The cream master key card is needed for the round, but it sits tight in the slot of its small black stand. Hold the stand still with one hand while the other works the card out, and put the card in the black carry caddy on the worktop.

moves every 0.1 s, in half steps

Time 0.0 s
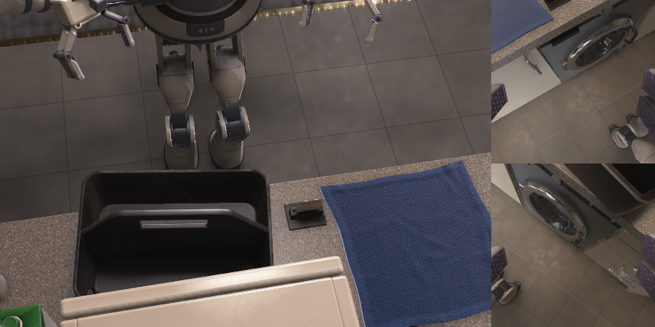C562 R442765444532581451432484429120e373763480 L555765464485581443406506534120e607764522

R500500500500500500460 L500500500500500500460
R513500495496498499460 L499502492500498500460
R535502488490494500460 L496506478499496502460
R559506478484490501500 L493510461499492502500
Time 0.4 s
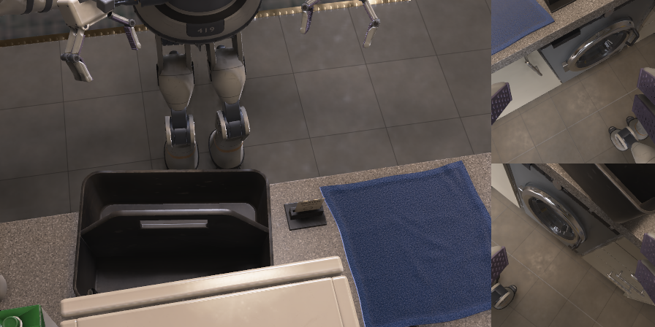C562 R447765442533579448434480428112e374763479 L554766461485580442405505532105e606764521

R581510469477488501460 L491514447496488502464
R593514465473486500460 L489516436494486501500
R600520466470486501460 L488518428493484503500
R603526465469486502460 L488518423493484503500
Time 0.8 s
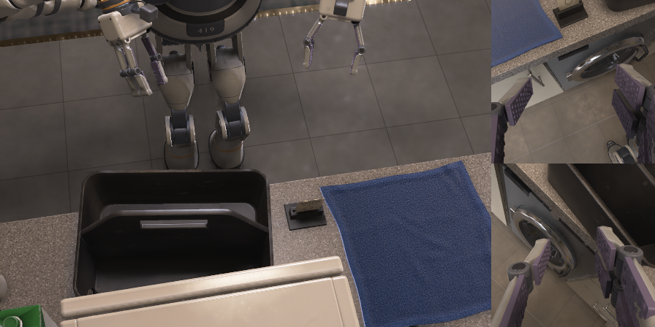C562 R466769435537569437441465427033e382758472 L551770447491579439402505521078e604762515

R600530466469486502460 L487520422493484503500
R600536466470488504476e566494449 L487520422493482503500
R597540466470488504500 L487520422493482503500
R596546468469488505500 L488520420493482503500
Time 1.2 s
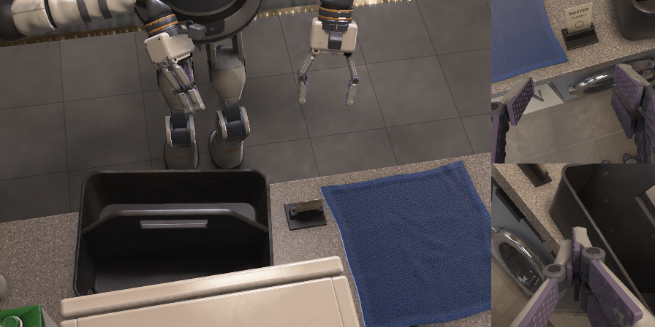C562 R487777427540556427449447432000e396756461 L549774430498577436400504508078e599760505

R591548469469490505500 L487520422492484504500
R591552469469492505500 L487518422490484503500e470502449
R591556469471492506500 L487518422492484501500
R588560469471494509500 L487520422493482503500
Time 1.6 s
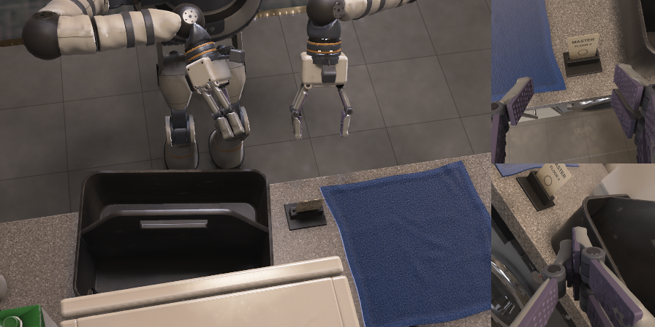C562 R506788420541542419456431442000e414757452 L546778414504574433400502496078e592759495

R585562470471494509500 L488518423493482503500
R580562473473494508500 L488516430492486501500
R573560476475496507500 L490514441493488500500
R560550481481498506500 L491512454494490501500
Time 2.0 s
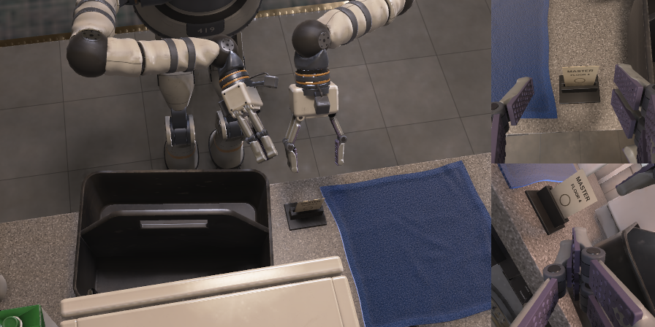C562 R523801414541530414463419455000e435764447 L543782400511572431401501485078e584759486

R542536486485498504500 L494508467494492501500
R523520492 L497502480
hold
hold
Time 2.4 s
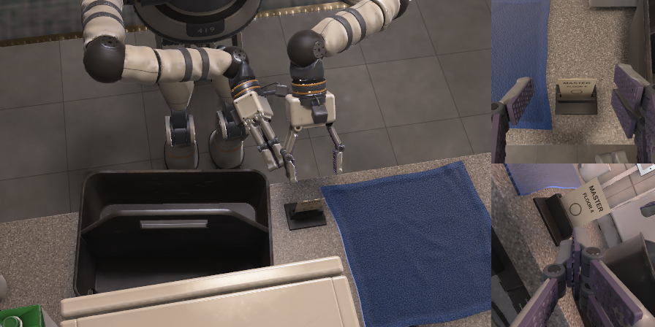C562 R527805413541526413464417458000e442768447 L543782396512571430401500483078e581760483

L500502500500500500500
hold
R501502496 L501502498
R505508482 L499512494
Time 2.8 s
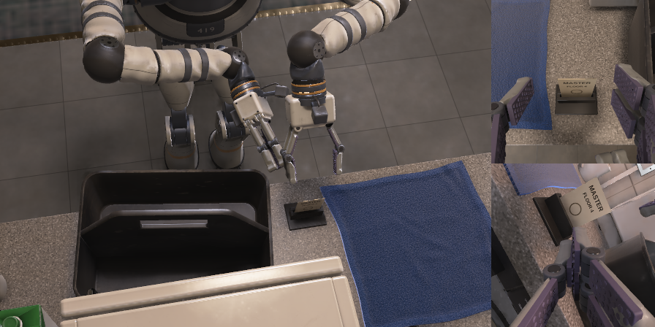C562 R527805412541526413464417458000e442768447 L543783396512571430401500483078e581760483

R513514465499500502500 L498526486
R518520447 L495538479
R522524437 L497546476
R518528447 L499548477
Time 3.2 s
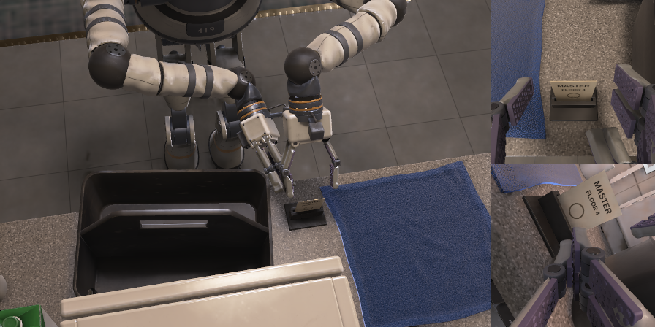C562 R531810400540526412464416459000e444772446 L542791392512571430402500483078e580763480

R514530463 L502546480
R507526480 L503536485
R503520492 L503528490
R501514498 L501520491
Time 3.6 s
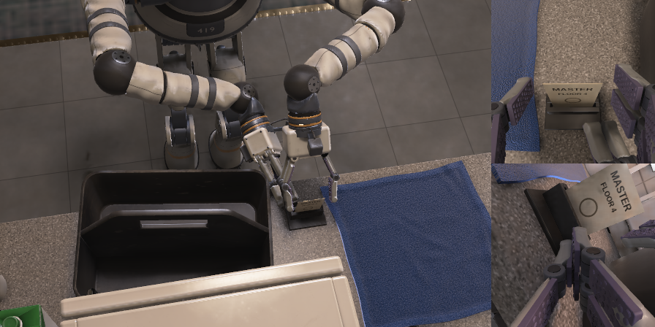C562 R533814396541526412464416459000e446776445 L542799389512571430401500483078e580767479

R501512498 L500516493
L501510496
hold
hold
hold
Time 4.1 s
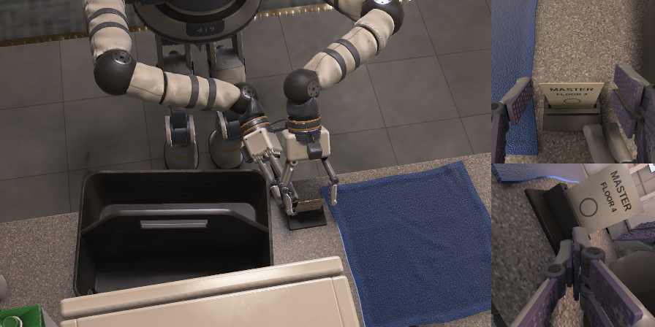C562 R533814396541525412464416460000e446777445 L542800388512571430401500483078e580768478

hold
hold
L502498497
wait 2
L500500497500500500472
hold
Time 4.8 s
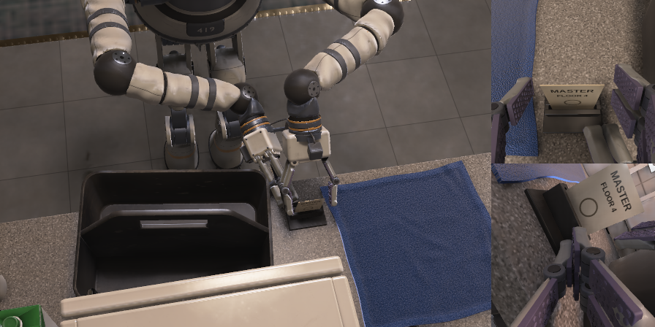C562 R533814396541525412464416460000e446777445 L543800388512571430402500483078e580768478

hold
L500500500
hold
hold
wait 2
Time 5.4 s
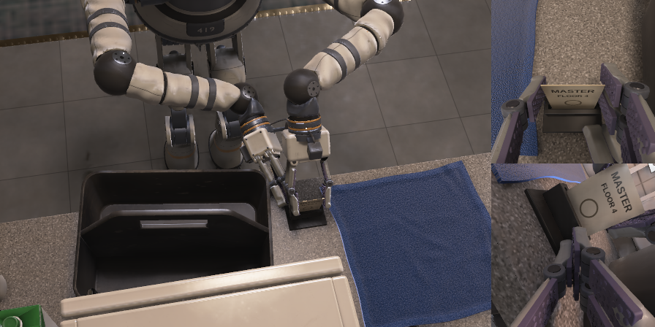C562 R533814396541525412464416460000e446777445 L542800388512571430402500483053e580768478

L502488497
L502474497
L501468496
L501468496
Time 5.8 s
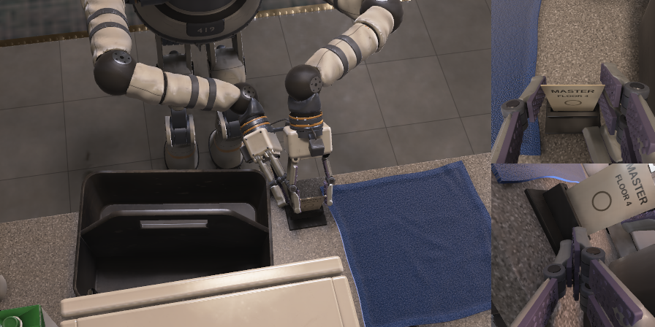C562 R533814396541525412464416460000e446777445 L543796387512571430402500483053e579766478

L502458494
L502448494
L500450493
L500460493
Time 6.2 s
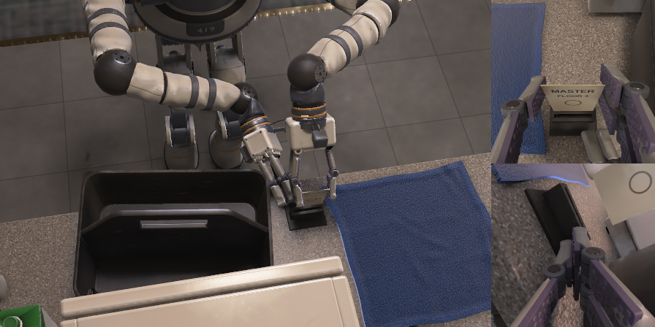C562 R533814396541525412464416460000e446777445 L543786386512571431401500483053e576762478

L502478494
hold
hold
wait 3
L501504498
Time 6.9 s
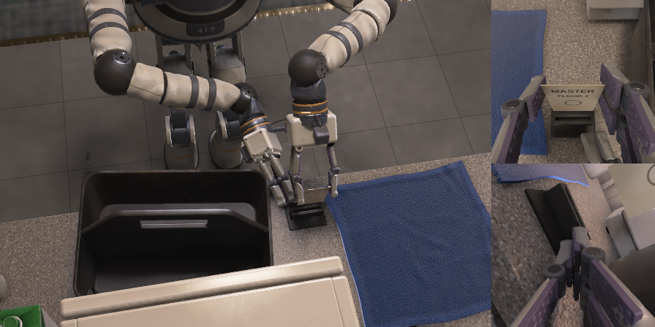C562 R533814396541525412464416460000e446777445 L543783386512571430402500483053e575760478

hold
hold
hold
R499494504 L500480497
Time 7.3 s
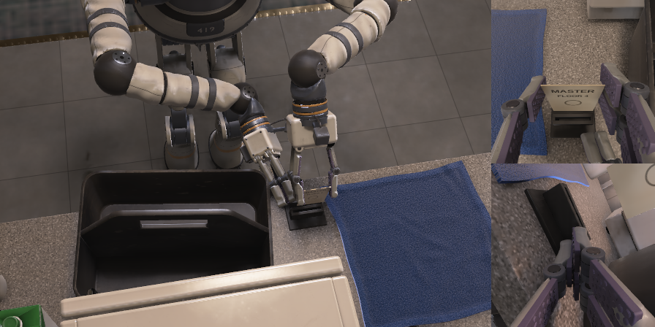C562 R533814396541525412464416460000e446777445 L543783386512571430402500483053e575761478

R494478513 L497456498
R485458531 L483432500498502499500
R477454550 L466422500494506498500
R471458562 L442432498491508499500e458480490
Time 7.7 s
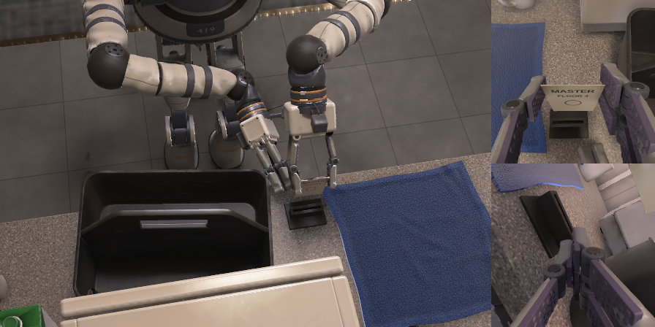C562 R530807403541526413464416459000e443771446 L539770386511570429401500485053e569755478

R467464567 L419452497488510499500e455484488
R467470565 L403476495487510498500
R472474556 L397492496487510498500
R480480542 L397512493490510500500
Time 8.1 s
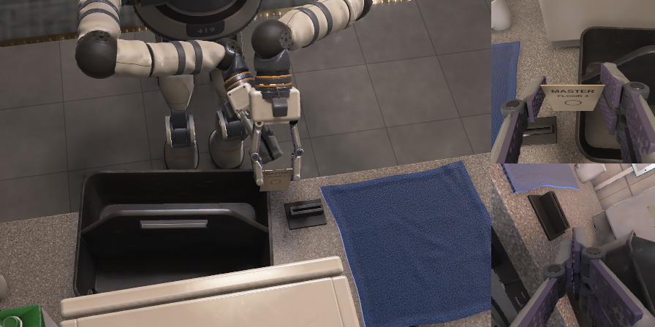C562 R523800417541526413464416459000e438764447 L520764385507563423400500492053e559752475

R486486530 L404530491496510499500
R492494514 L416554487504508501500
L433572487513504502500
L454590485520502502500
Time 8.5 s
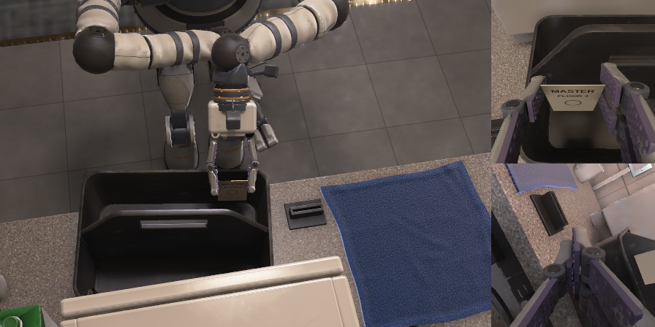C562 R521798421541526412464416459000e438762448 L502774383503566425400500496053e548756471

L470596486523502502500
R500500500 L483590490520502502500
L489576495516500502500
L494556498512500501500
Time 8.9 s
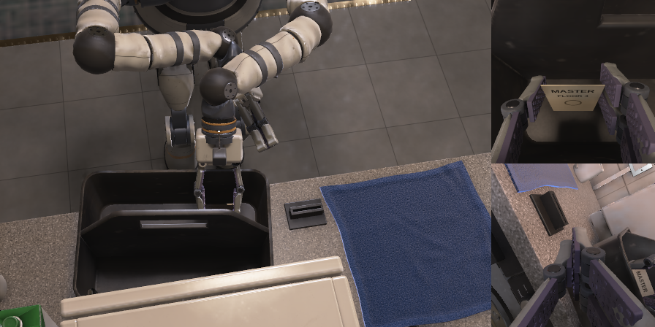C562 R521798420541526412464416459000e438762448 L497793381502576435400500497053e541764467

L497540500510500500500
L502528501507500500500
L502522501504500501500
L500512500503500500500
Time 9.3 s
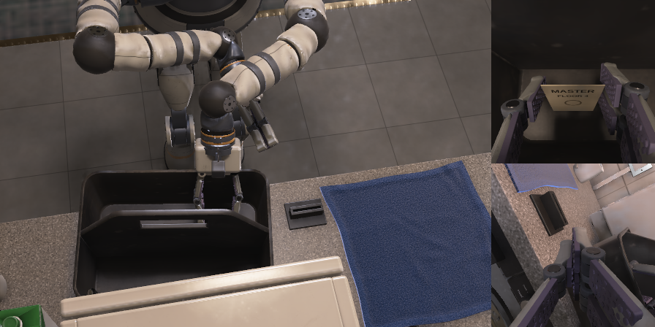C562 R521798420541526412464416459000e438762448 L497799381502579439400500497053e540766465

hold
hold
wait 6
R500500500500500500530 L499500502500500500519
hold
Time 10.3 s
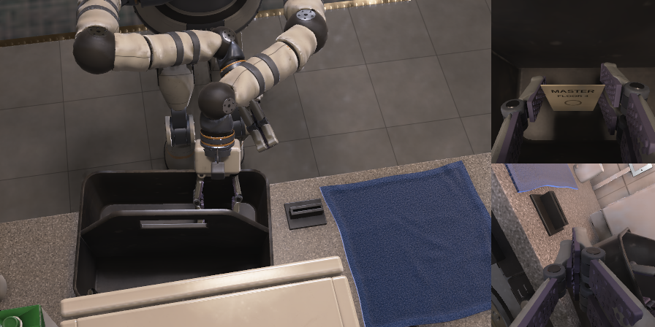C562 R521799420541526412464416459000e438762448 L497800381502580440400500497053e540767465

hold
hold
hold
hold
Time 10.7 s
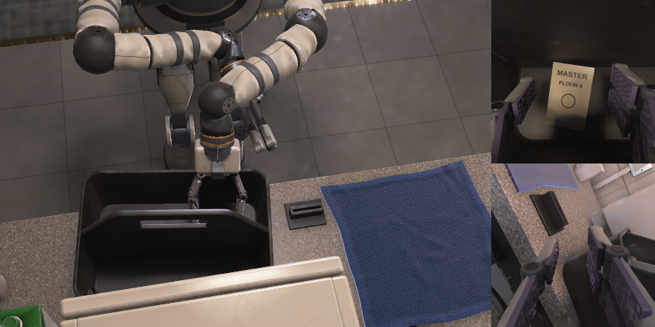C562 R521798420541526412464416459030e438762448 L497800381502580440400500497072e540767465

hold
hold
hold
hold
L502478501497500500500
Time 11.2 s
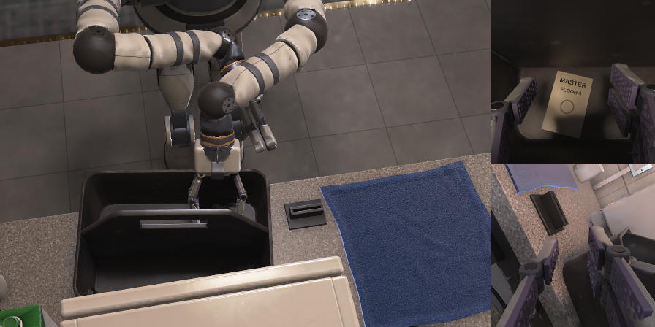C562 R521799420541526412464416459030e438762448 L497799381502580440400500497072e540767465

L502452501
L500424507494500501500
L498410513493500500500
L500400524490500500500
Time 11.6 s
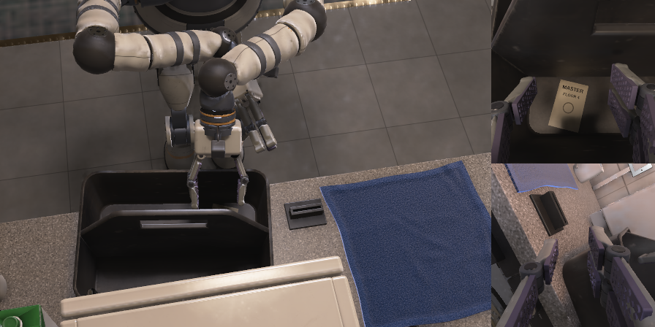C562 R521798420541526412464416459030e438762448 L497783383502577436400500497072e538760468

L500400534488500499500
L499404539488500499500
L497416539491500499500
L498438530494500498500
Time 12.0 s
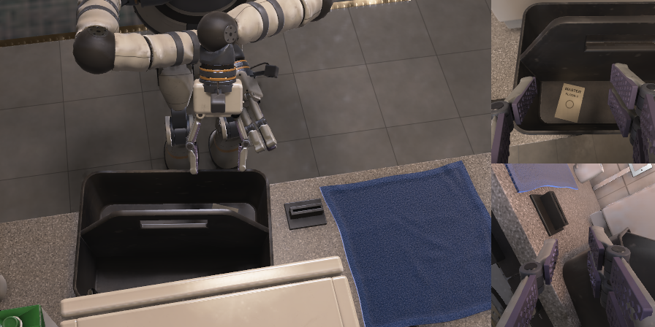C562 R521798420541526412464416459030e438762448 L497763391502572430400500497072e540750474

L501458520496500499500
L500480510
hold
hold
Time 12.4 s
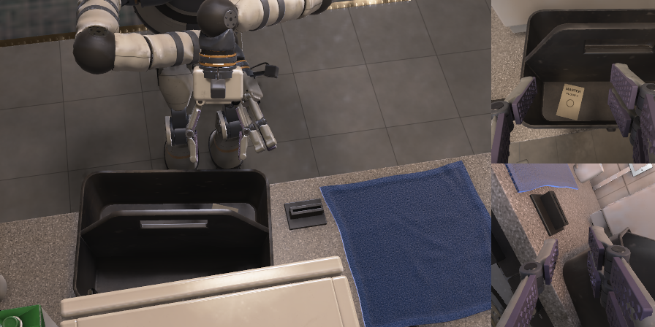C562 R521799420541526412464416459030e438762448 L497760393502571429400500497072e541748475

L500500500
hold
hold
hold
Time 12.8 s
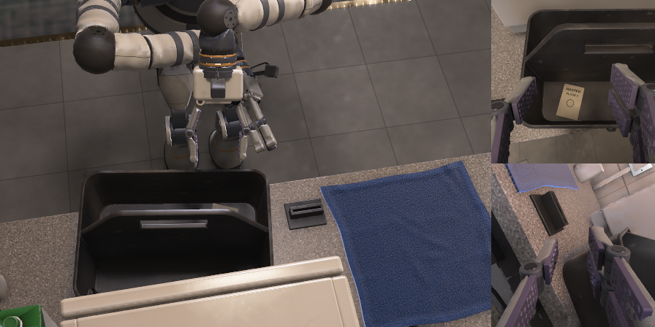C562 R521798420541526412464416459030e438762448 L497760393502571429400500497072e541748475

hold
hold
hold
hold
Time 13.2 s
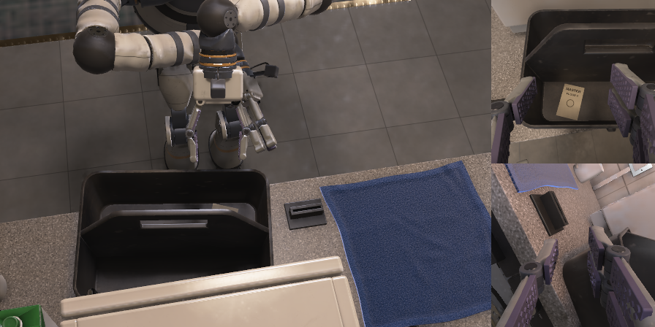C562 R521798420541526412464416459030e438762448 L497760393502571429400500497072e541748475

done
